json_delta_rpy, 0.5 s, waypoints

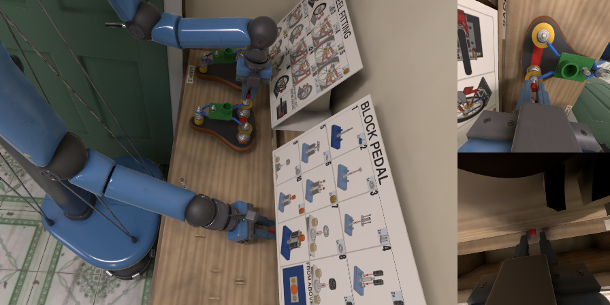R 622 -271 39, 87 0 -50, 0 100 0, 25. L 547 113 148, 0 0 -100, -100 0 0, 14. Base. Camera 432 -544 865, 7 52 -85, 99 3 11

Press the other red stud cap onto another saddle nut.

{"right": {"position": {"x": 6.0, "y": 0.2, "z": -8.0}, "rotation": {"roll": -0.2, "pitch": 0.2, "yaw": 0.1}, "grip": 0.09}, "left": {"position": {"x": -0.1, "y": 2.0, "z": -12.0}, "rotation": {"roll": 0.0, "pitch": -0.2, "yaw": 0.0}, "grip": 0.09}, "base": {"forward": 0.1, "left": 0.0, "turn_left": 0.0}}
